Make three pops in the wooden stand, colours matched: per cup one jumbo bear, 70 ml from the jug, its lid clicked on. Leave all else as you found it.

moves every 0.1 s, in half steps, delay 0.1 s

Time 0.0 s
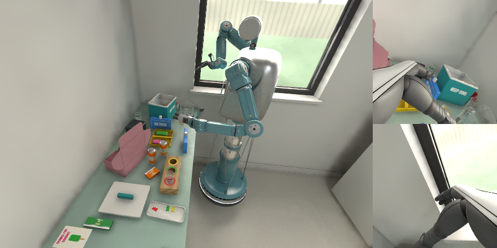C534 R527600603414547521524500597096t515488623i521606624m504606625e573532616 L502651498504536593600501495096t515512623i521394624m504394625e594628435

hold
Le494488478
Le479470448
Le469458430
Le463456430
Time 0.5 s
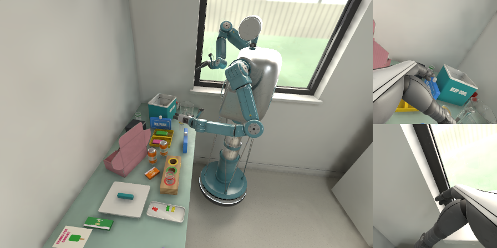C534 R527600603414547521524500597096t515488623i521606624m504606625e573532616 L502651498504536593600501495096t515512623i521394624m504394625e590622426

Le461458438
Le461460450
Le464464460
Le468470468
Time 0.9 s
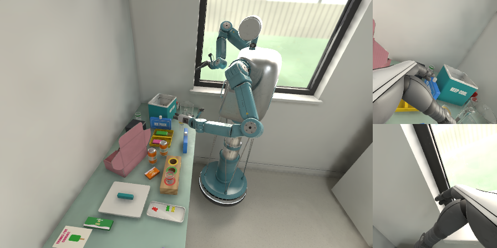C534 R527600603414547521524500597096t515488623i521606624m504606625e573532616 L502651498504536593600501495096t515512623i521394624m504394625e584616417

Le474476476
L500500500e478480480
L500504506496496498500t500494501i500506501m500506500e474480482
L500508514488492496500t500489501i500511501m500512500
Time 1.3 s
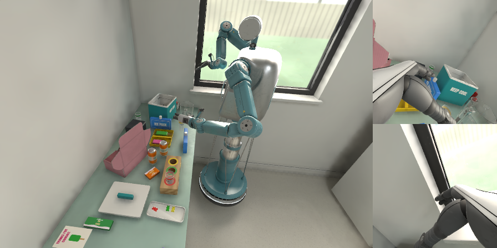C534 R527600603414547521524500597096t515488623i521606624m504606625e573532616 L502652498504536593600501496096t515512623i521395624m504394625e578610412

L500510526480486496500t500489501i500512501m500512500
L500514536476482494500t500488500i500512500m500512500
L498516540472480492500t500497500i500502500m500501500e382468489
L498520536470478492500t500487501i500507501m500504500e390488507
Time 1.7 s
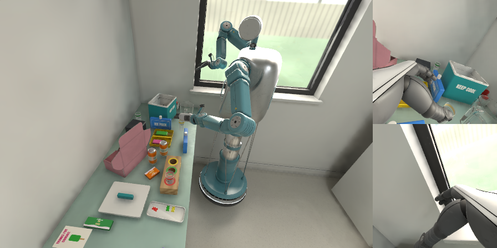C534 R527600603414546522524500597096t515488623i521606624m504606625e573532616 L502655504496549587600497506074t515498624i521410626m504409625e566605407

L498522532468478492500t500496500i500503500m500504500e424520527
L500522534468478492500t500492500i500505500m500504500e459550542
L502520538468478492500t501484498i500510499m500506499
L500520540468480490500t500501500i500498500m500501500
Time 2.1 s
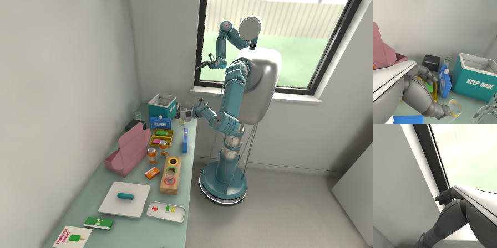C534 R527600603414547522524500597096t515488623i521606624m504606625e573532616 L501660511486567573597495523062t515490625i521414626m504412625e549608412

L500522540470480490500t500506500i500498500m500501500e505590582
L498522538470480492500e513590594
L500522538470478492500e511580602
L500520540470478492500
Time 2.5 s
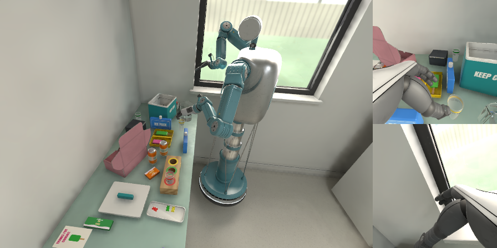C534 R527600603414547522524500597096t515488623i521606624m504606625e573532616 L501665519481584551592497540064t515492625i521414626m504413625e550630434

L498518536474482492500
L498514526480486494500e507536578
L500508514486492496500e511522550
hold
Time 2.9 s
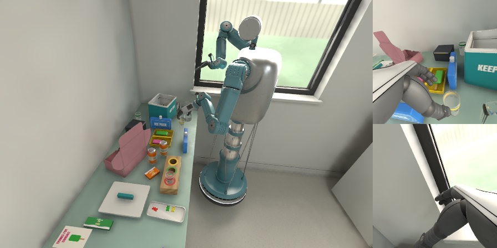C534 R527600603414547522524500597096t515488623i521606624m504606625e573532616 L501669524480591537587499549064t515493625i521414626m504413625e550637448

hold
L500502500
hold
L498506502
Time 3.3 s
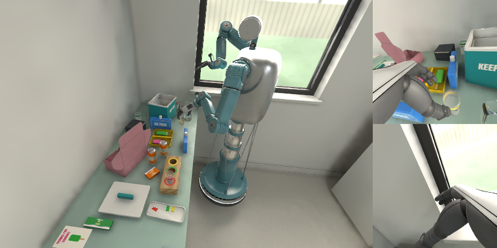C534 R527600603414547521524500597096t515488623i521606624m504606625e573532616 L501669524480592535587500550064t515493625i521414626m504413625e551638451

L494526508e522508512
L490546514e528512520
L490554518
L490552518
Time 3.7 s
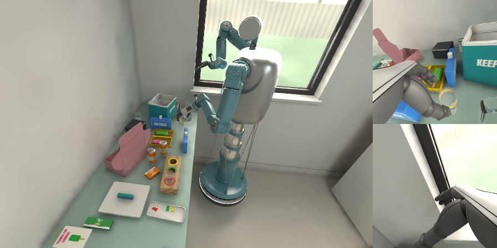C534 R527600603414547521524500597096t515488623i521606624m504606625e573532616 L500675526480592535587500550064t515493625i521414626m504413625e554639453

L490546518
L490538514
L494520508
hold
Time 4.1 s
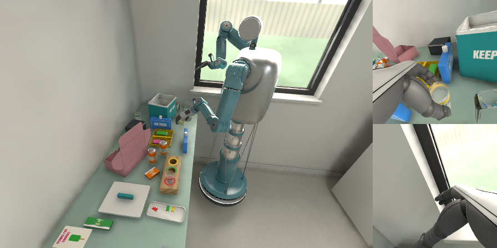C534 R527600603414547521524500597096t515488623i521606624m504606625e573532616 L498684530480592535587500550064t515493625i521414626m504413625e555640457

L500500500
hold
Li500499500
Lt500495500i500503500m500505500
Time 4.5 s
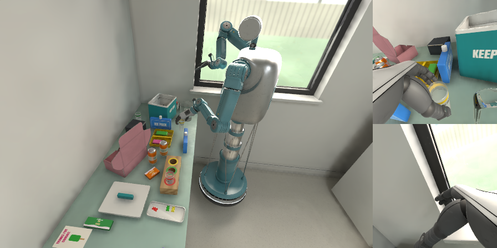C534 R527600603414547521524500597096t515488623i521606624m504606625e573532616 L498685530480591535587500550064t515493625i521414626m504413625e555640457

hold
Lm500505500
Lt500496500i500504500m500505500
Lt500496500m500505500
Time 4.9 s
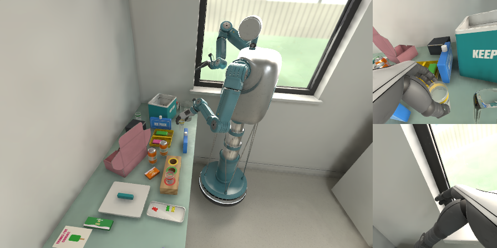C534 R527600603414547521524500597096t515488623i521606624m504606625e573532616 L498685530480591535587500550056t516489625i521417626m504419625e555640457

Li500504500m500505500
Lt500496500i500505500m500505500
Lt499496500i500505500m500505500
Lt499496500i500506500m500505500
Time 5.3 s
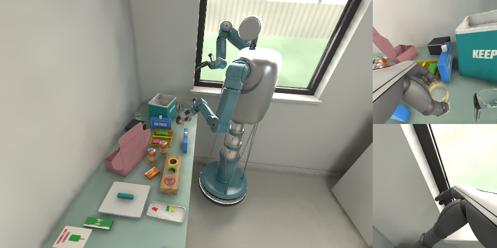C534 R527600603414547521524500597096t515488623i521606624m504606625e573532616 L498685530480591535587500550046t516484625i521422626m504425625e555640457

Lt500496500i500506500m500505500
Lt500501500i500507500m500499500
Lt500498499i500502499m500501499
Lt500493499i500503499m500502499
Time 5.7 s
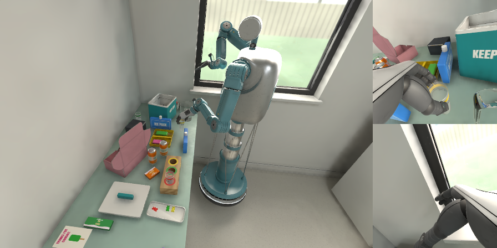C534 R527600603414547521524500597096t515488623i521606624m504606625e573532616 L498684530480591535587500550042t515484625i521428626m504427625e555640457

Lt501488498i500504498m500503499
Lt501488499i500506499
Lm500504499
hold
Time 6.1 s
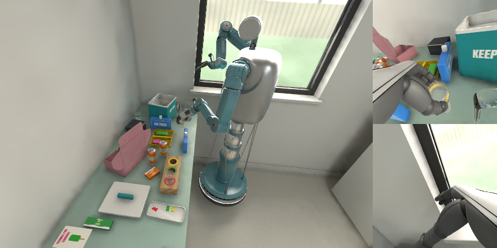C534 R527600603414547521524500597096t515488623i521606624m504606625e573532616 L498685530480591535587500550040t515482624i521427625m504427625e555640457

Lt500492499
Lt500493499i499505499m500503500
L500494500
L500470500
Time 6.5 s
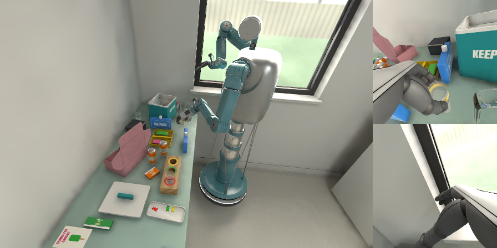C534 R527600603414547521524500597096t515488623i521606624m504606625e573532616 L498684530480591535587500550040t515482625i521427625m504427625e555640457

L500442498500498500500m500503499
L500418492500496500500
L500404484500492500500e516506516
L498396476500490500500t501491498i500505499e540512536
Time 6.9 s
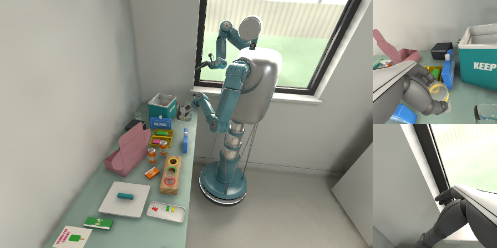C534 R527600603414547521524500597096t515488623i521606624m504606625e573532616 L498671529479591535586500551040t515483625i521427625m504428625e554640457

L498398468500486500500t501490498i500506499m500503499e541512546
L497404454500478500500t501489498m500504499e520508540
L495420438500472500500e502504526
L493450426498466500500t500490499
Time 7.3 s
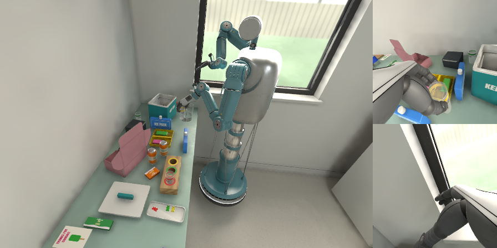C534 R527600603414547521524500597096t515488623i521606624m504606625e573532616 L497650521475591532579500562040t515482624i521427625m504428625e560642464

L491476418498464500500
L493492414500462500500
L493500412500460500500
L493502414498460500500
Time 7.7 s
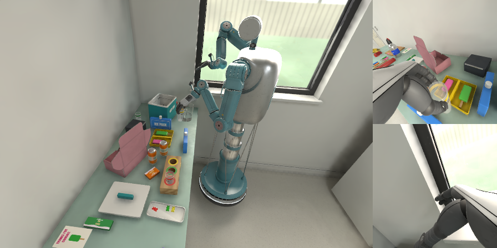C534 R527600603414547521524500597096t515488623i521606624m504606625e573532616 L495645503468591525560499580040t515482624i521427625m504428625e561643463

L491502414498460500500e522500496
L491500414498460500500e526502508
L493500416500462500500e522502514
L493500416500462500500e514502514
